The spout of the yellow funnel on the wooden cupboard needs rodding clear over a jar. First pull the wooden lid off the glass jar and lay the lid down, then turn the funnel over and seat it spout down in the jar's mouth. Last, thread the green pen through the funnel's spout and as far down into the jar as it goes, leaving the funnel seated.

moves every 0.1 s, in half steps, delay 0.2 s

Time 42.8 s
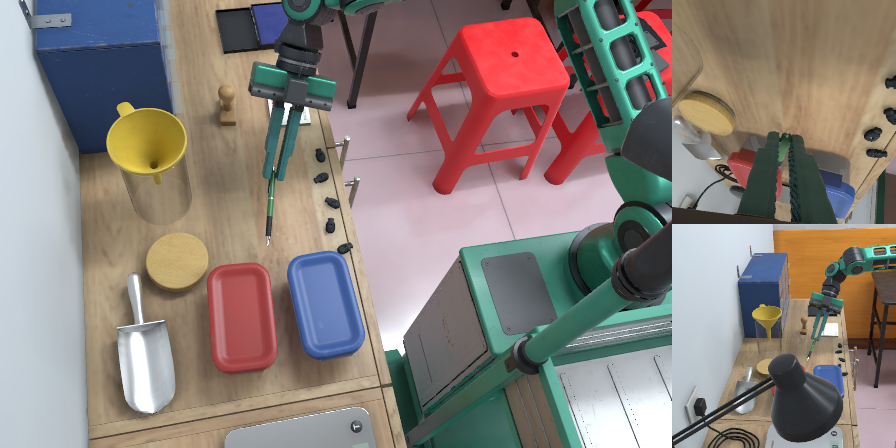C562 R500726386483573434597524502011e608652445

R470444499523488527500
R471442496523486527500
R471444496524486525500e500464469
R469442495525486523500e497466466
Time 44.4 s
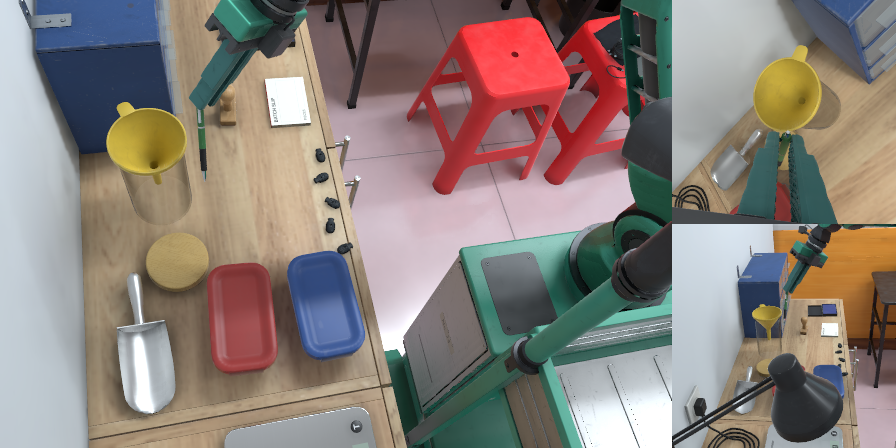C562 R474677385450585481552547571011e610611402

R465468493533486511500
R465476493535486510500
R465482493535486510500
R465490493535486507500
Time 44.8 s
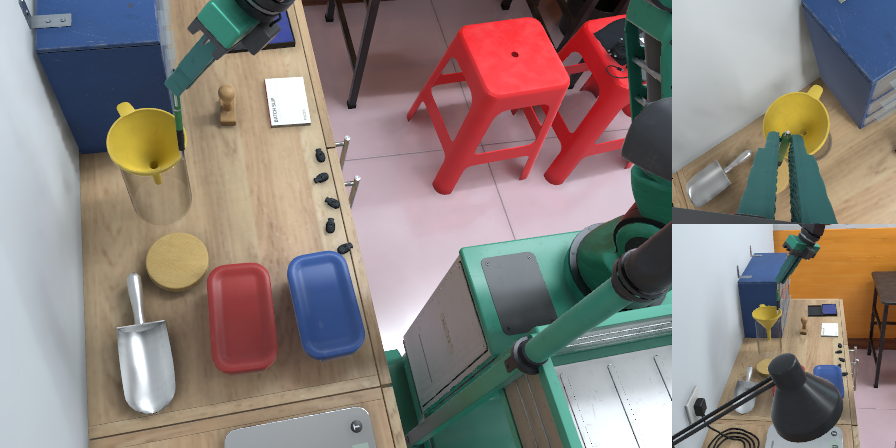C562 R467668384444583495540532586011e606608389

R464500491534486506500
R468514490531490505500
R475528495524492503500
R482540494515494503500
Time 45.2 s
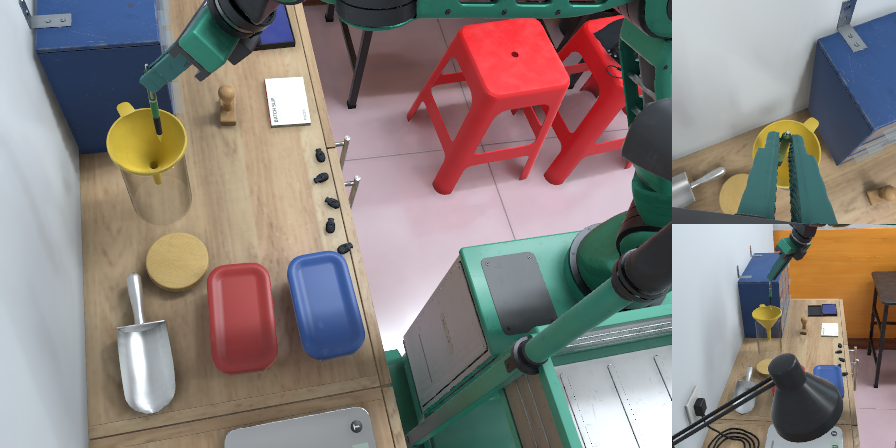C562 R460666383440579509528511595011e601608379

R490544498510496502500
R496534498
R500520497
R500510497
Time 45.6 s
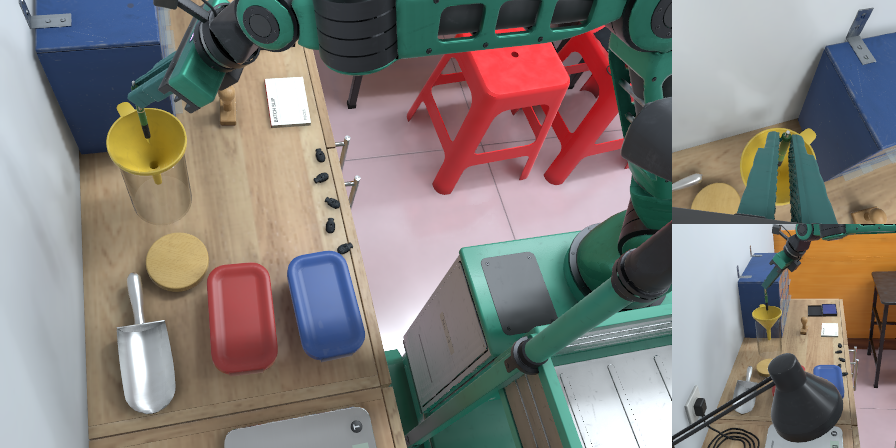C562 R456674382437576516524499597011e598609377

hold
hold
hold
R499506498
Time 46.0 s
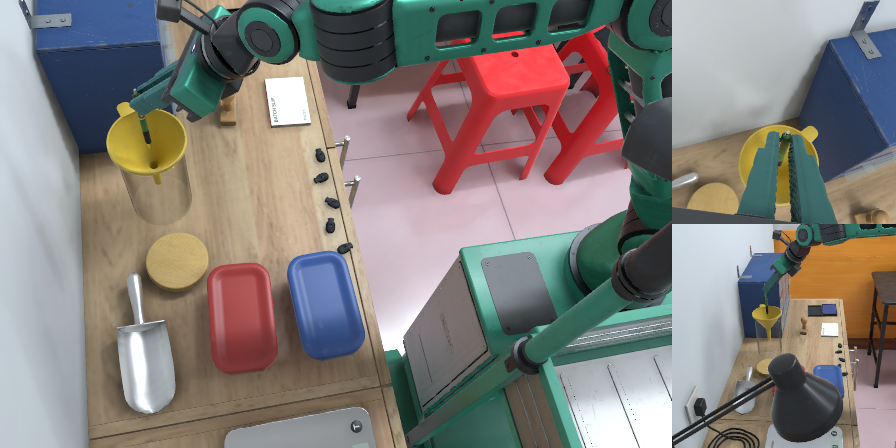C562 R456677382437576516524499597011e598610377

R499514498
R497528500502500499500
R497536500e483518530
R497546500
R500548500
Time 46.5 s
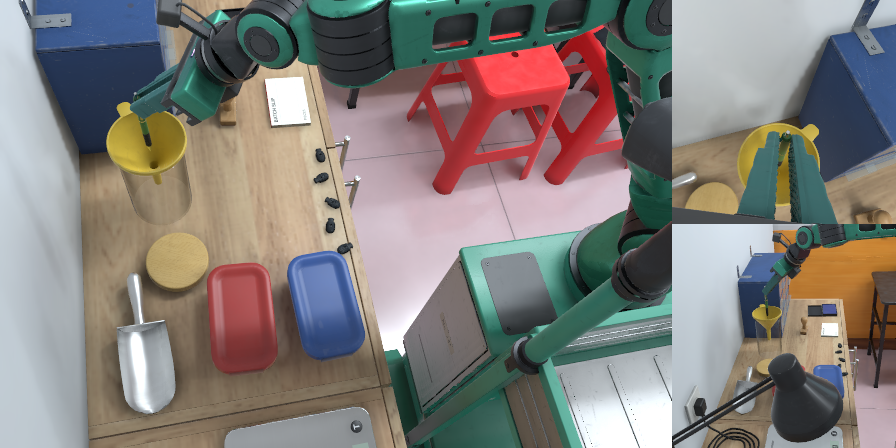C562 R455680382437576516524498597011e597610378

R500546497
R500544500
R500542500
R500540497
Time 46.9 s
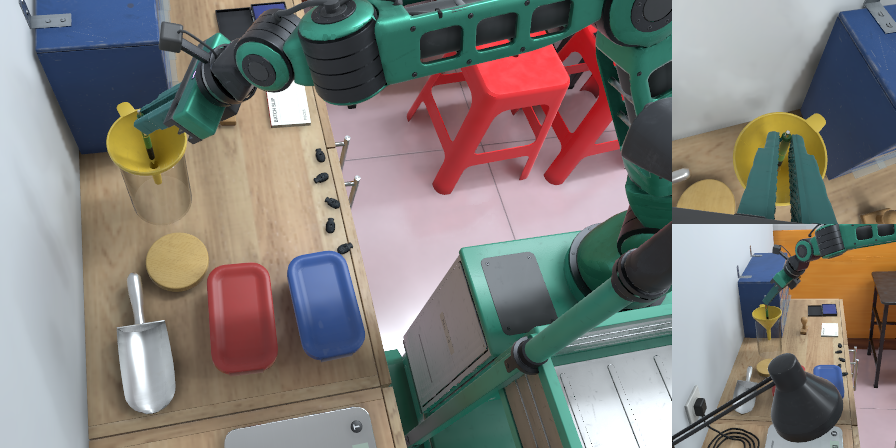C562 R455690383438576517524498597011e595612381

R500540497
R500540497
R502536499
R502532499
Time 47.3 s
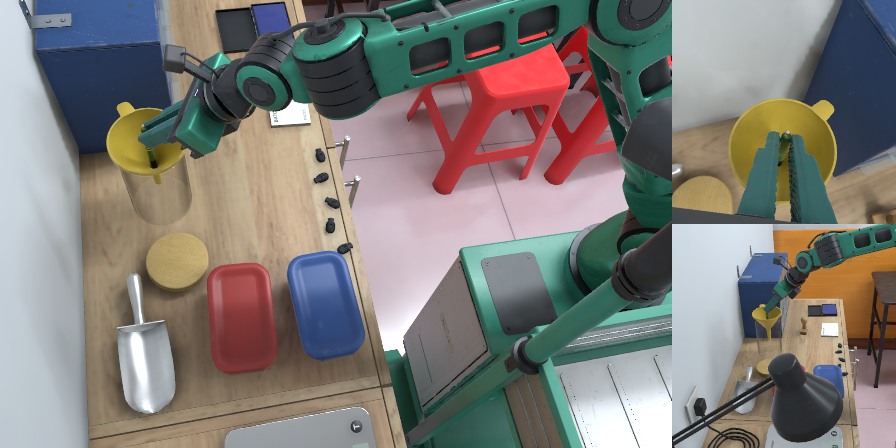C562 R455699383438576517524498597011e593614383

R502522499
R500516497
R500506497
R500504497
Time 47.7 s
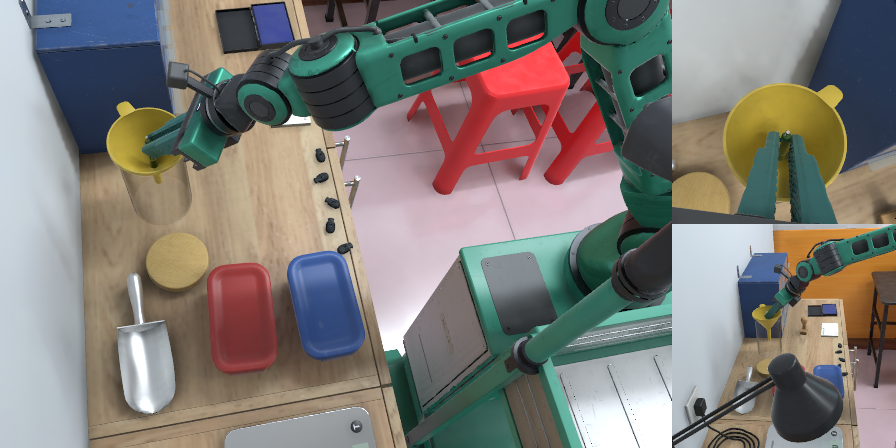C562 R455706383438576517524498597011e591616384

hold
hold
R500498497500500500500
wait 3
R500498497500500500510
R502498499500500500508
hold
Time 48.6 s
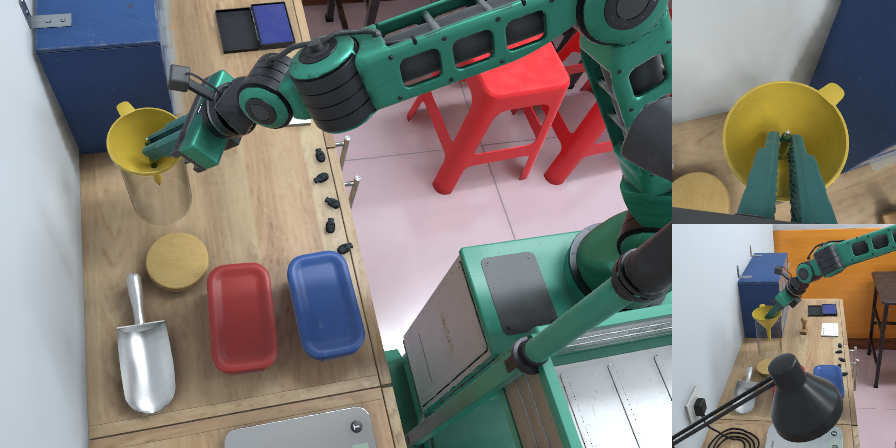C562 R455707383437576517524498597011e591616384

hold
hold
R500496497
R503488495500500497500
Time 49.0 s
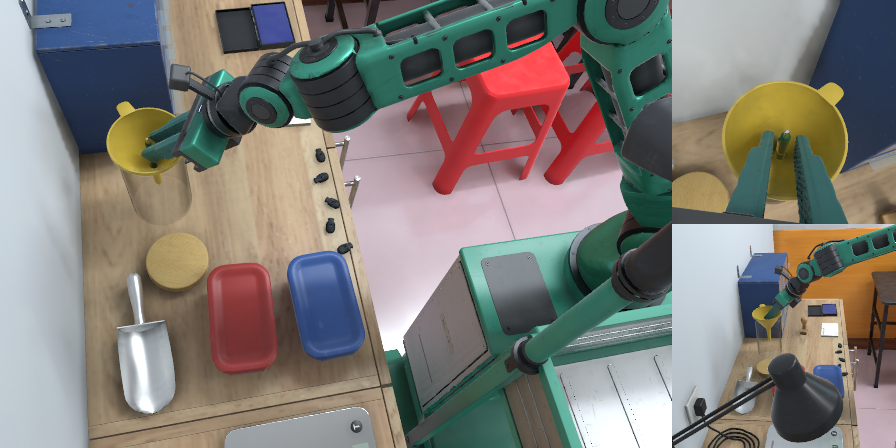C562 R455707383437576517524498597021e591616384

R508474494
R512458495
R519448494
R522440492
